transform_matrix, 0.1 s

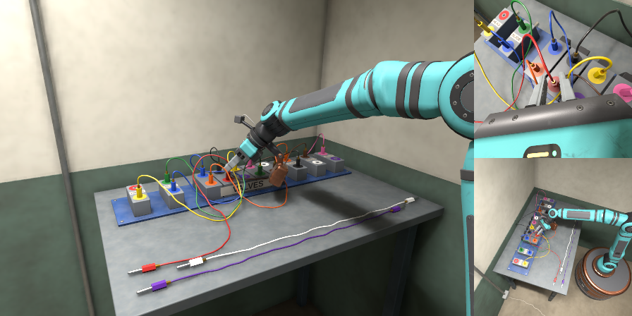R 836 68 101, 47 49 -73, 72 -69 0, 24. Base. Camera 8 514 452, 82 -47 -32, -50 -87 0
matrix: 0.506 0.724 0.470 0.836 0.530 -0.690 0.492 0.068 0.681 0.000 -0.733 0.101; gripper: 0.024
base: 0.000 0.000 0.000

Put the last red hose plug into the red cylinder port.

matrix: 0.506 0.723 0.470 0.835 0.531 -0.691 0.491 0.068 0.680 0.001 -0.733 0.105
base: 0.000 0.000 0.001
